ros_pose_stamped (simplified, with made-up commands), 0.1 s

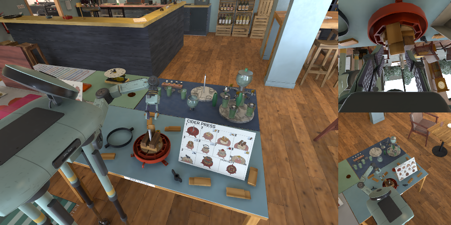R 553 -229 196, -71 -16 -69, 10 -99 13, 46. Base. Camera -268 -670 952, 73 28 -62, 33 -94 -4
pose: {position: {x: 0.5534, y: -0.2294, z: 0.1960}, orientation: {x: 0.919, y: 0.019, z: -0.385, w: 0.080}}
gripper: {position: 0.0463}
base: {forward: 0.0000, left: 0.0000, turn_left: 0.000}

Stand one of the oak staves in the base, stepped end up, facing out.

pose: {position: {x: 0.5479, y: -0.2313, z: 0.2140}, orientation: {x: 0.932, y: -0.052, z: -0.352, w: 0.073}}
base: {forward: -0.0001, left: -0.0002, turn_left: 0.000}
